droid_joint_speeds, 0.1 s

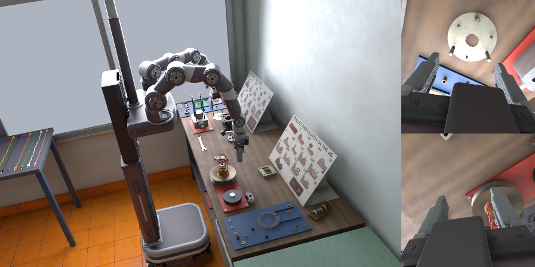R joints 11 46 42 76 0 17 13, 439 -260 131, -1 0 -100, -41 -91 0, 74. L joints 31 89 -6 64 0 33 -101, 492 443 78, 1 1 -100, -94 -33 -1, 94. Torso joints 878. Base. Camera 42 -1646 1188, 12 84 -53, 97 -21 -11

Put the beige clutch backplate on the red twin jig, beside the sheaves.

[0.00, 0.00, 0.00, 0.00, 0.00, 0.00, 0.00, 0.21, -0.01, 0.35, 0.01, -0.34, 0.00, -0.03, 0.01, 0.00, 0.000, 0.000, 0.000, 0.00]
